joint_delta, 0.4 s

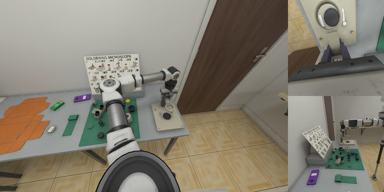R joints -21 93 93 96 87 87 105, 714 -243 135, -1 0 -100, -1 100 0, 28. Torso joints 628. Base. Camera 250 -11 671, 69 -9 -72, -13 -99 0

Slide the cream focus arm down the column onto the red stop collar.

R500499501499501499501516 B500500500
